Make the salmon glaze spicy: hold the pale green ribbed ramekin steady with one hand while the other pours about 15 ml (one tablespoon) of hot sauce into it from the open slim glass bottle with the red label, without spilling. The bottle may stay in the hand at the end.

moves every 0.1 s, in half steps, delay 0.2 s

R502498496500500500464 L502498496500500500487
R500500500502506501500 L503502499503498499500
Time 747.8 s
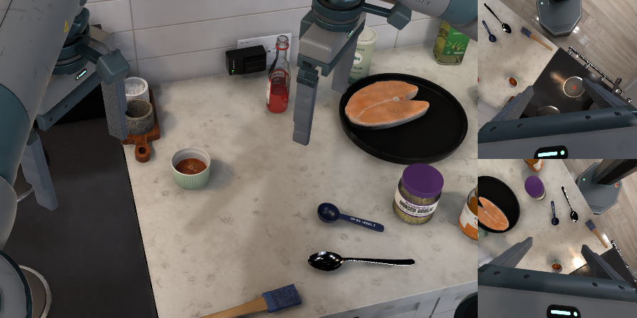C547 R534678439500600500450500414128e608648454 L453658391500600500450500413128e450609308

R501504507504514502500 L506508506505492498500
R499508518506528506500 L508518514508486498500
R498514529509542509500 L512526525511478497500
R497520539510556515500 L516538534515472494500
R497526548511570517500 L520546543518464492500
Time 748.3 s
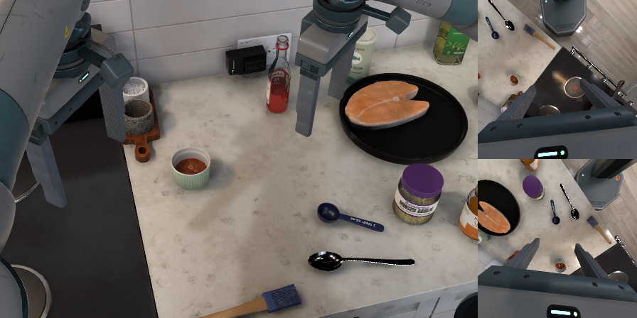C547 R534679442498600503439501421092e610648454 L454661394501600503456504410115e449610308

R495530554512580520500 L523554549520460488500
R493530558510584524500 L524556552521458486500
R495532559508584527500 L523556554520458484500
R495532559507584529500 L523556554520458484500
R497530560506584531500 L524554552521458482500
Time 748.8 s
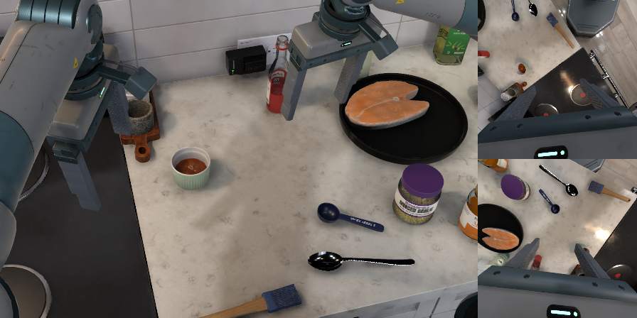C547 R532686454488598514407493465092e619651452 L458672404506598517483518403115e446617308

R497530560504582534500 L524554552521458482500
R497530560503582536500 L522554551520458479500
R498530558502580538500 L522554551519458478500
R496528557499580540500 L523554549520460477500
R497528555498578542500 L522554548518460476500
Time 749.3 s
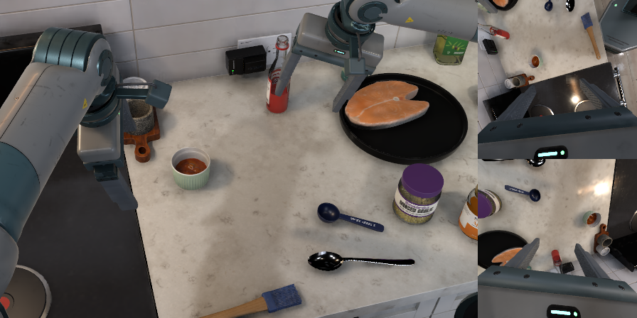C547 R532693467477594527407471523092e629652448 L463684416511594533516531406115e443626309

R497528555494576545500 L522554548518460476500
R500528555493576546500 L522554548517462473500e495548509
R500528555492574548500 L523554546517462473500e495552509
R501528553491574550500 L521554545516462470500e496552507
R502528551487572552500 L522552544516464470500e497560510
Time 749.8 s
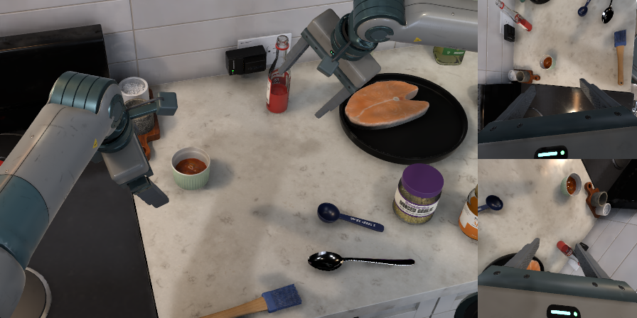C547 R531699479468586539446450567092e637652444 L467696427516586548548536420115e441636310

R502528551486570554500 L520552543517464468500e499558511
R504528552485568556500 L520552543515466467500
R503528549485566558500 L521552541515466467500
R504528550481564560500 L519552540515468465500
R505528549480562562500 L520552538515468465500
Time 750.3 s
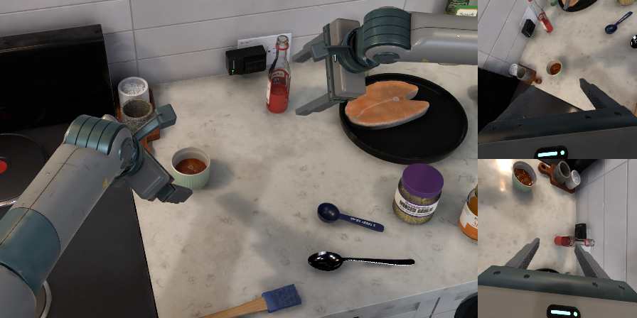C547 R531706491459576550506448585092e642651440 L471707437520576561574529439115e440647312

R505526546479560564500e513508493 L518552537514470462500
R506526544479558564500e512512495 L518550537514470462500
R508524541478554561500 L516548534513472464500
R506522535479546555500 L514542528511476467500
R505518528482536545500 L512534520510482473500
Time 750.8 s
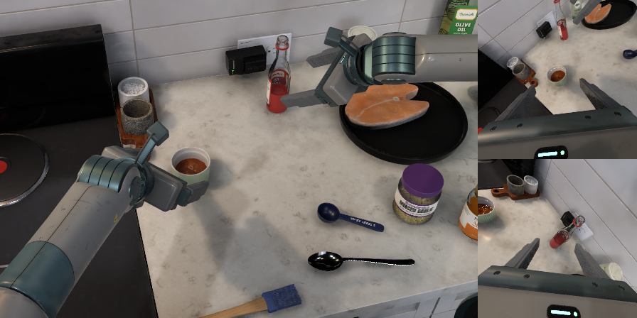C547 R532712501451564559560476576092e646652438 L475718445524564573591512459115e442661313

R505512521487526536500 L508526514506486481500
R505506512491518525500 L505516507505490487500
R503502504
hold
hold
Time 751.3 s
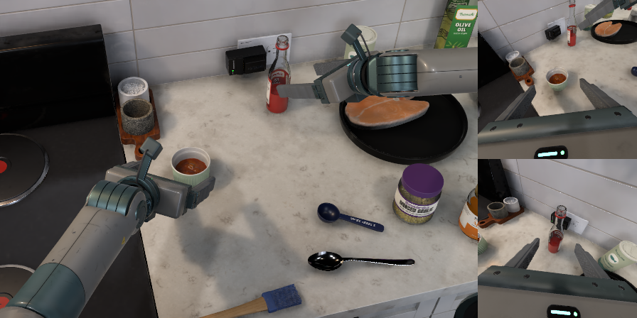C547 R533715506447558563576500564092e647653438 L476724449525558578595500469115e443669314

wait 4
R502494496 L503494495
R501494494
hold
L503496495
R501496498
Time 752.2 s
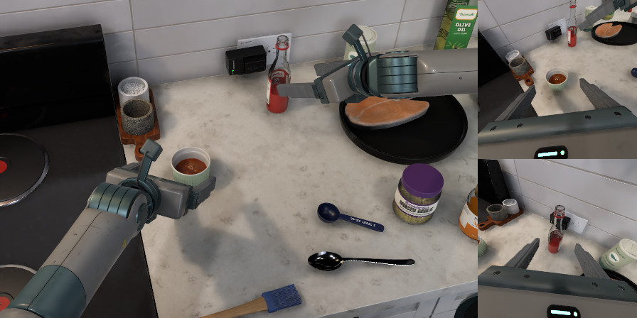C547 R533715506447557563577500564092e647653438 L476724449525557578595500469115e443668314

R501496498
hold
R495502502 L504504505
R479516514 L508516523
R464532528 L515532543
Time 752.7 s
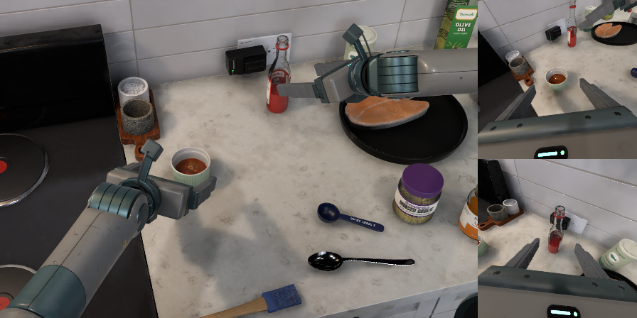C547 R533715506447557563577500564092e647653438 L476724449525557578595500469115e443668314

R452544542 L522542560
R451546548 L522546564
R457542545 L520542559
R467532535 L516534545
R479520523 L513522530
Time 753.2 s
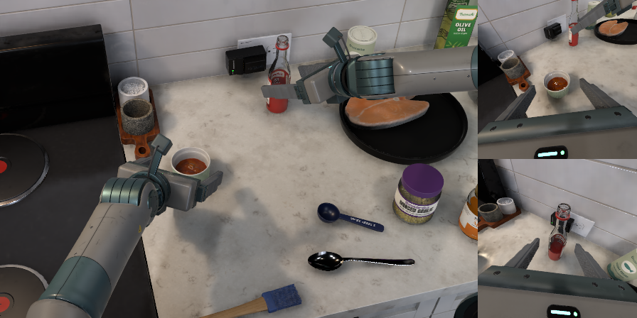C547 R524724514447558563577500564092e636656444 L480732460526557578595500469115e455678324

R487510511 L508512515
L504504505
hold
hold
R501496498500500500460 L502496496500500500460
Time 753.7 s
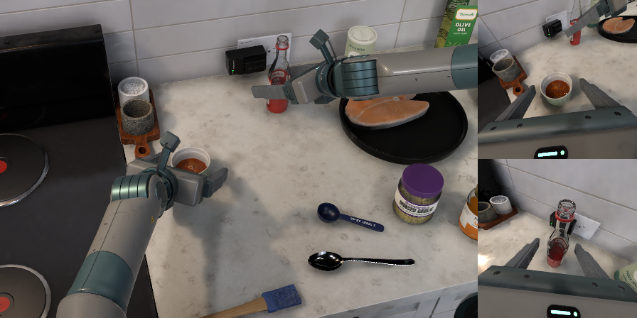C547 R521727518447557563577500564092e631658447 L482736465526557578595500469115e461681328

R501496498500500500460 L502496496500500500460
R501496498502500501460 L502496496500500500467
R501496498502500501471
hold
hold
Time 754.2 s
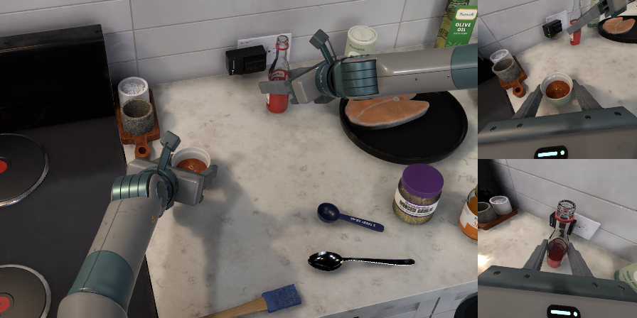C547 R521727518447557563577500564045e631658447 L482736465526557578595500469073e461681328

L500498496500500500492
hold
hold
hold
hold
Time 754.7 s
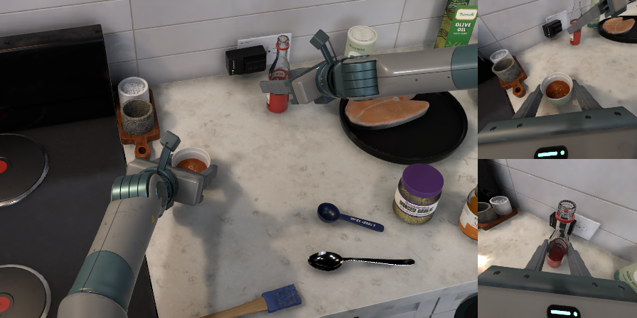C547 R521727518447557563577500564045e631658447 L482736465526557578595500469073e461681328

R500490496
R498480495
R492466493501498498500
R487458491503496495500
R478458486508486489500
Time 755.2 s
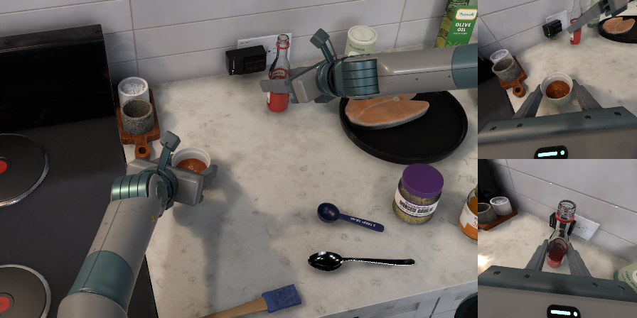C547 R521725518447557563577500564045e632657446 L482736465526557578595500469073e461681328

R471460482517476482500
R466466479520470477500
R462470477521468475500 L502498496
R456474476521466475500
R453478474523466474500
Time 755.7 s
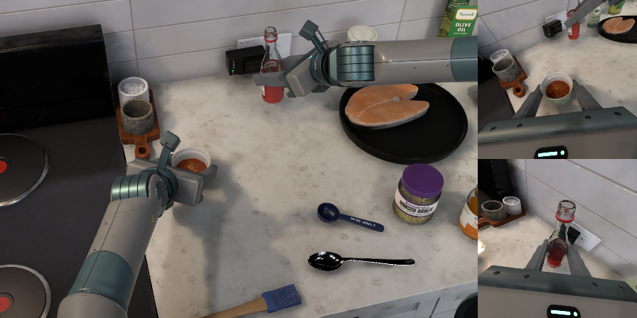C547 R515718515445558560565484574045e630657447 L482736465526557578595500469073e461681328

R451484473523466474500e466498516
R450488470523466474500e464498517
R450492470522466473500e459498516
R448494470522466473500e456500517
R448496470522466473500e455498516
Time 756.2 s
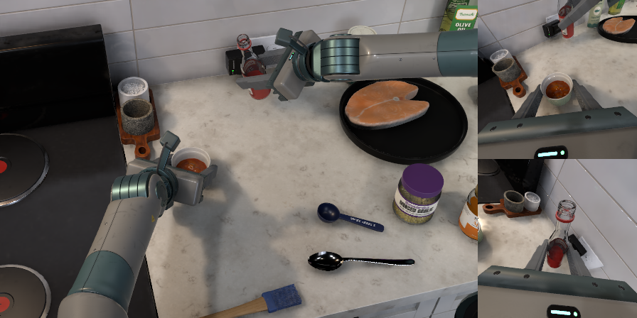C547 R505715510442560556540461583045e624657450 L482736465526557578595500469073e461681328

R448500470522466473500
R450502470522466473500
R452504471522466473500
R454504472522466473500
R455506473523466474500
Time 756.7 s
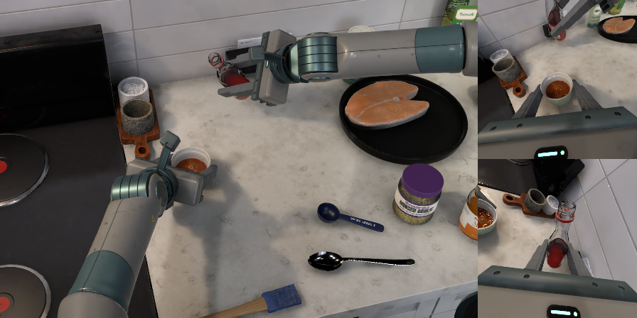C547 R494716504441563551510443582045e616656453 L482736465526557578595500469073e461681328

R460508474523466474500
R462508474523466474500
R464508478522466473500
R466510479522466473500
R469510481522466473500
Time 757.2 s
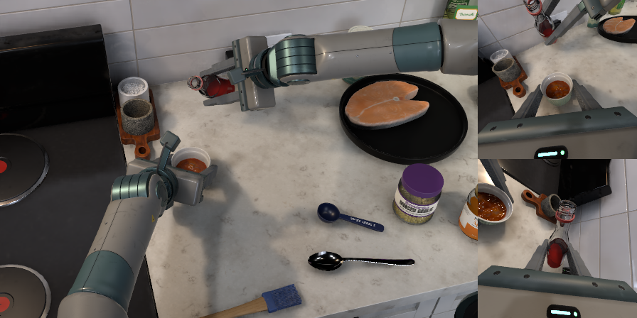C547 R485718500442566547479432570045e607656455 L482736465526557578595500469073e461681328

R472510480522466473500
R476510482522466473500
R477510483522466473500e459488508
R481512485522466473500e460488506
R483510486523466474500e463490505
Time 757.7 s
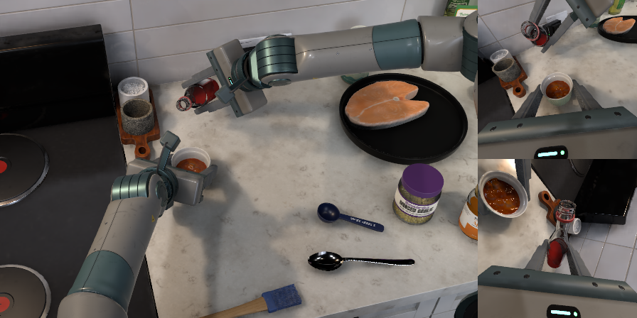C547 R479721496444571543450430550045e600655456 L482736465526557578595500469073e461681328

R486510488523466474500e466490504 Le508504507
R490508490523466474500
R491506491522466473500
R495506493522468473500
R497502494518472476500
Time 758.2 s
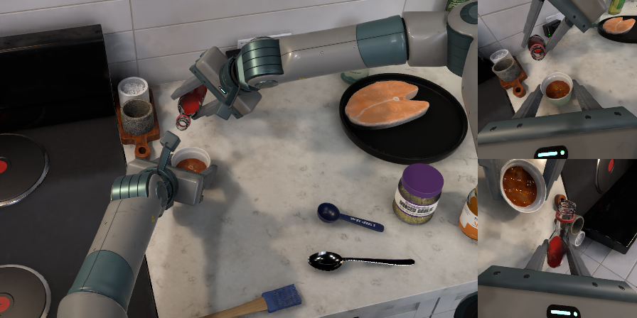C547 R476724495448574542427435524045e594653457 L482736465526557578595500469073e461681328

R498500495514478483500
R499498497508486489500
hold
hold
hold
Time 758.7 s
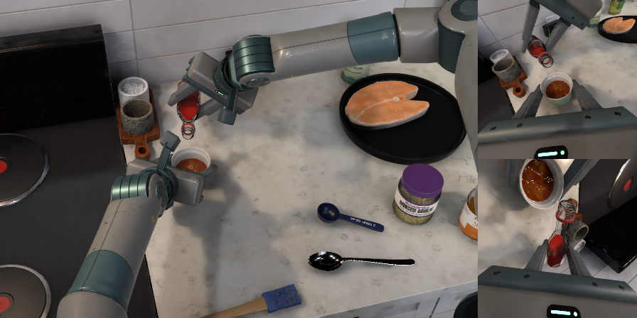C547 R475725494451577541418444507045e591651457 L482736465526557578595500469073e461681328

hold
R502496496506500501500
R501496498512500502500
R502494501518500501500
R501494503520500502500
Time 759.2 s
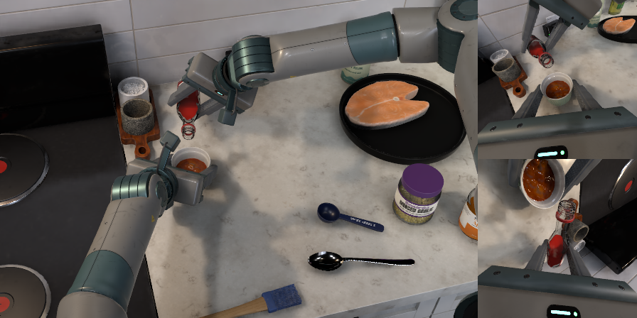C547 R475725494451576543418443505045e591652457 L482736465526557578595500469073e461681328

R500494500520500502500
R500494500521500503500
R500492500520500502500
R501492498515500501500
R501494498511500501500
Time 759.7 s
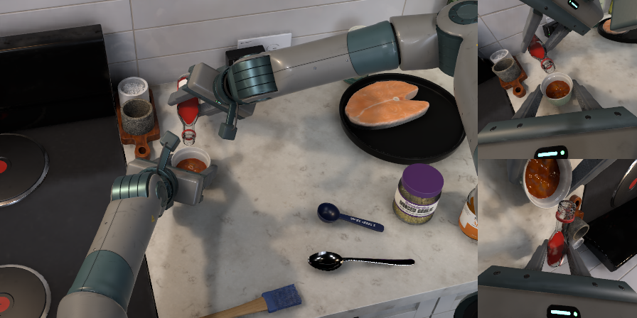C547 R475724495450568553418443497045e591653457 L482736465526557578595500469073e461681328

R501496498509500500500
hold
hold
hold
hold
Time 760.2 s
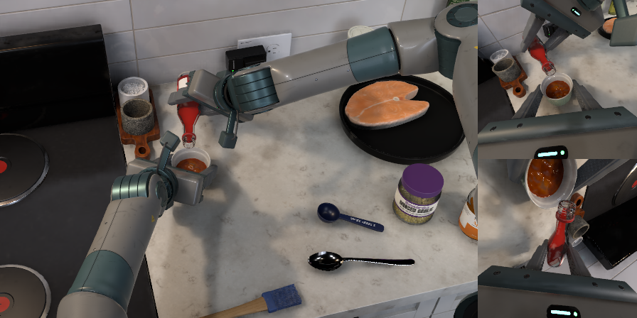C547 R475724495450565557418443494045e591654457 L482736465526557578595500469073e461681328

R500496496502500501500
hold
hold
hold
R501496498503500499500
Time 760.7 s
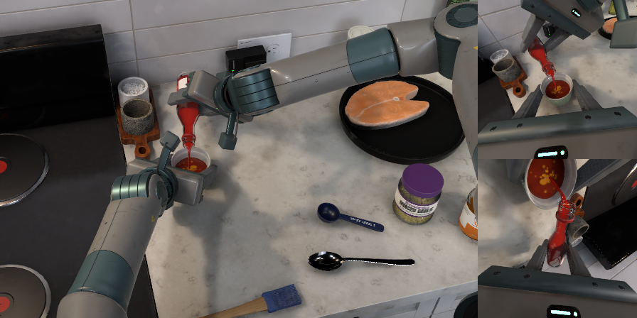C547 R475724495450564557419442493045e591654457 L482736465526557578595500469073e461681328

hold
hold
R502496496
hold
hold
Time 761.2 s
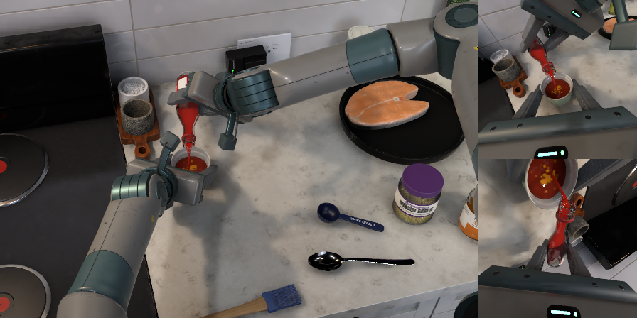C547 R475724495450564558418443493045e590655457 L482736465526557578595500469073e461681328

hold
R501496498502500501500
hold
hold
R502498496494500499500
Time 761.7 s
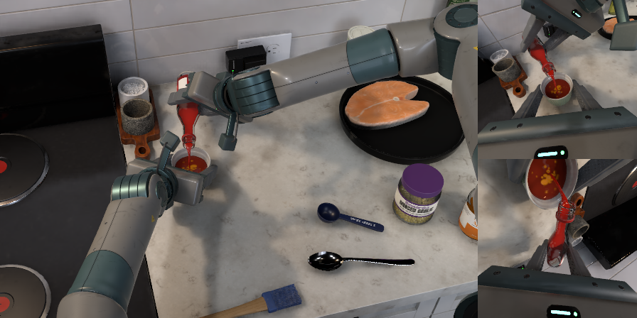C547 R475724495450564558418443492045e591655457 L482736465526557578595500469073e461681328

R502498496485500499500
R501500494476500498500
R499500493469500499500
R500500491469500499500
R500498491473500499500e491482500
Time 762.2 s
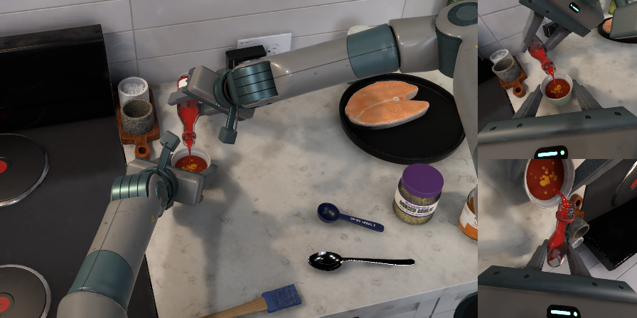C547 R475725495450570551418443499045e591653457 L482736465526557578595500469073e461681328

hold
R501496494491500500500
hold
hold
hold
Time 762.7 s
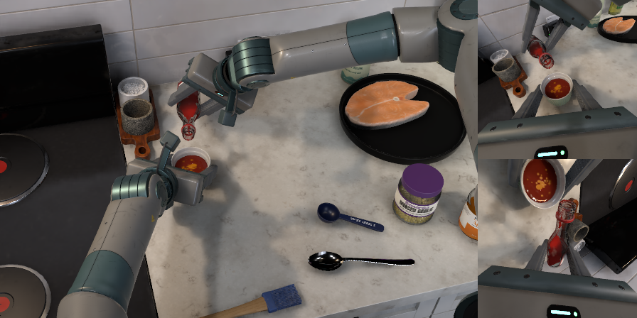C547 R475725494451576542418444506045e591651457 L482736465526557578595500469073e461681328

hold
hold
hold
hold
hold
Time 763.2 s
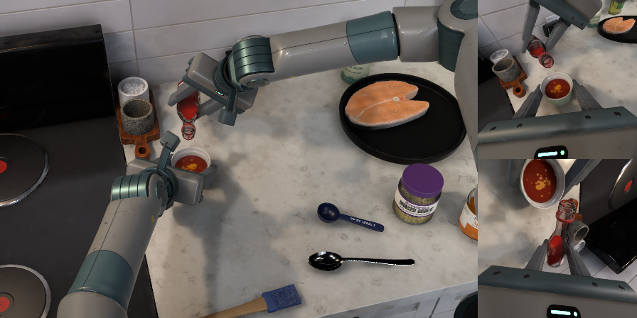C547 R475725494451577541418444506045e591651457 L482736465526557578595500469073e461681328

R500492496495504502500
R501488494485508506500
R501480494476512510500
R501476494468516512500
R502472496463518514500
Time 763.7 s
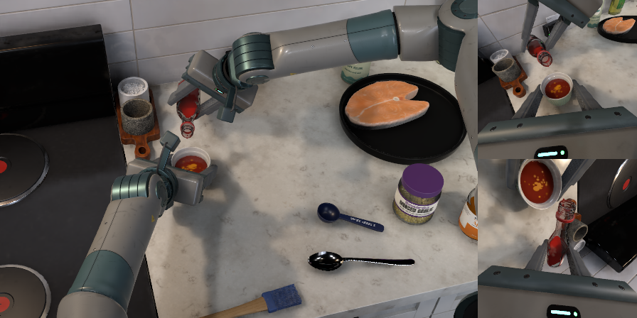C547 R475724494450578538419442513045e591650457 L482736465526557578595500469073e461681328

R502472496458520514500
R502472496457520515500
R504474497457520515500
R504474497459520516500
R504476500459520516500 L503498495500500500540
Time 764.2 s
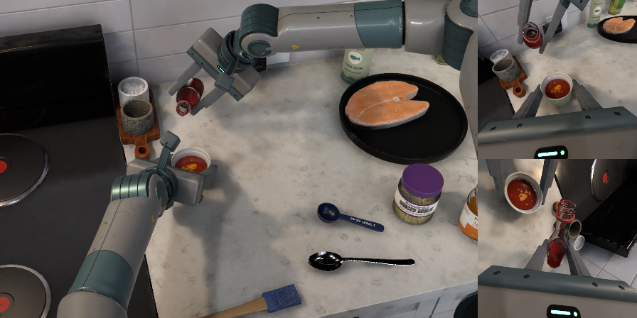C547 R476719494446581522429442541045e593650457 L482736465526557578595500469073e461681328

R505476503459520516500 L503498495500500500540
R507478504458520514500 L502496496500500500522
R508476507458520514500
R508478507458520514500 L501492494
R509480509459522516500 L498486483
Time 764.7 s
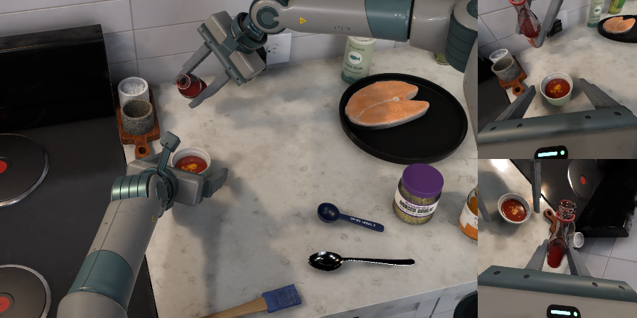C547 R477715495440580506443452567045e595652456 L482736465526557578595500469116e461681328

R510480510459522516500 L493476471
R512484511459520516500 L488460455
R511482513459520516500 L484446441
R512484516458520514500 L482432433
R513484518458520514500 L482424429
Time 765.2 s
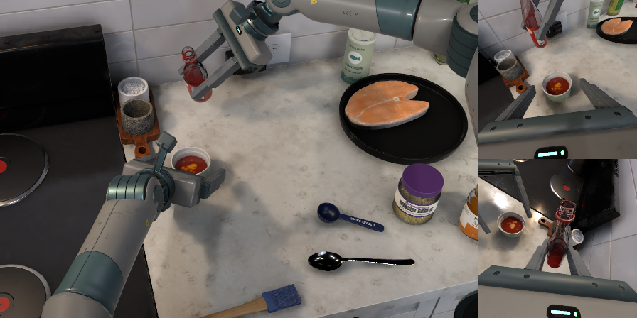C547 R479712498431572492459470586045e597655456 L480731459525557578595500469116e453675323

R512486520459520516500e487516502 L483416431
R514488521460520515500 L484414434
R513488518466518513500 L488422443
R512490516474514511500 L493434455
R507494508485510508500 L496458470
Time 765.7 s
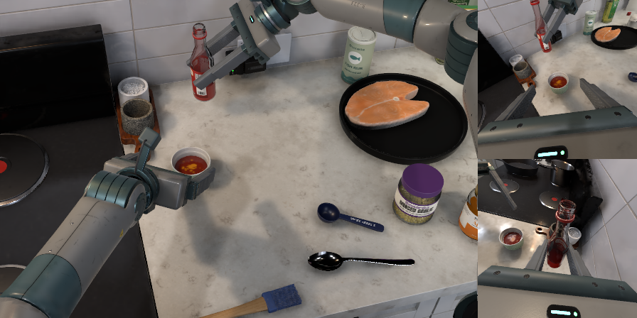C547 R481710502422561483474494596045e597658456 L475715447525557578595500469116e440661311

hold
R503496499497502501500
R502496496
L502496496
hold
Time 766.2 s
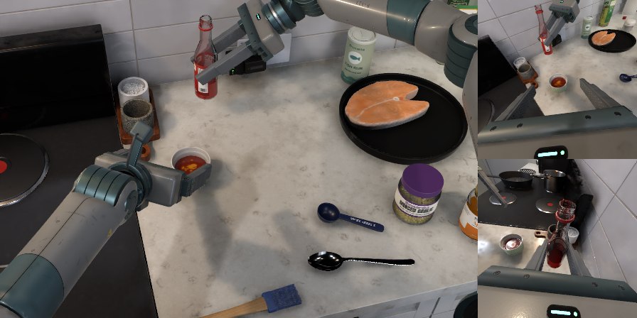C547 R482710504420557482478500598045e597659456 L474710443526558578595500469116e438658308

hold
hold
hold
R503496495
hold
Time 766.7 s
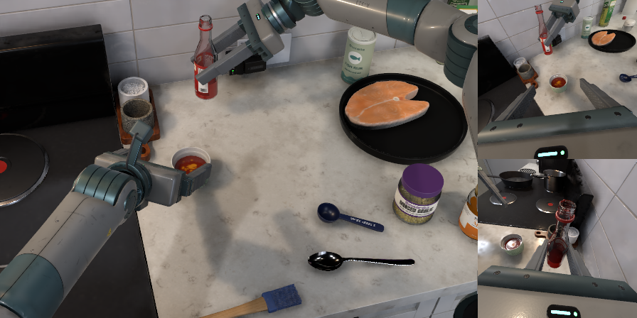C547 R482710504420557482478500598045e597659456 L474710443526558578595500469116e438658308

hold
hold
hold
hold
hold
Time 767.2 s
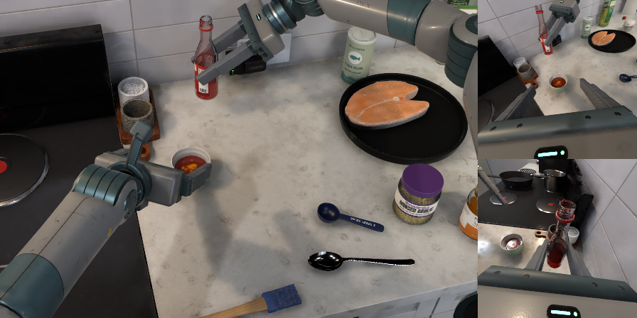C547 R482710504420557482478500598045e597659456 L475710443526558578595500469116e438658308

hold
hold
hold
hold
hold
